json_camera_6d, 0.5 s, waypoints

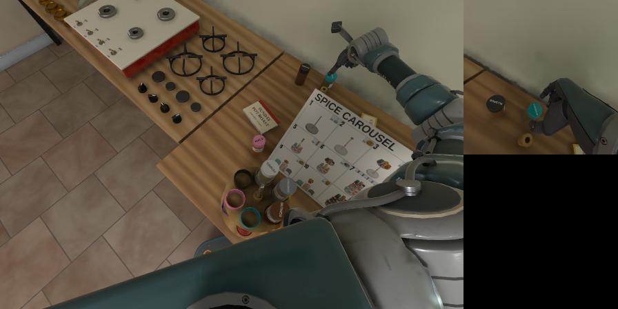R 385 -325 794, -18 26 95, 62 -72 31, 36, tips 15 11 124, 15 82 125, 7 43 74, -10 40 66, -22 39 59. Base. Head -17 66. Camera 731, 0 -41 -91
{"arm": {"position": [0.385, -0.325, 0.794], "rotation": [-0.761, -0.648, 0.027, 0.622, -0.717, 0.314], "gripper": 0.036, "thumb": [0.015, 0.011, 0.124], "index": [0.015, 0.082, 0.125], "middle": [0.007, 0.043, 0.074], "ring": [-0.010, 0.040, 0.066], "little": [-0.022, 0.039, 0.059]}, "base": [0.000, 0.000, 0.000], "head": [-0.302, 1.149]}

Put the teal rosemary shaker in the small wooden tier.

{"arm": {"position": [0.387, -0.321, 0.810], "rotation": [-0.763, -0.645, 0.036, 0.622, -0.719, 0.311], "gripper": 0.036, "thumb": [0.016, 0.012, 0.124], "index": [0.015, 0.082, 0.125], "middle": [0.007, 0.043, 0.074], "ring": [-0.010, 0.040, 0.066], "little": [-0.021, 0.039, 0.059]}, "base": [-0.001, 0.000, -0.001], "head": [-0.299, 1.149]}
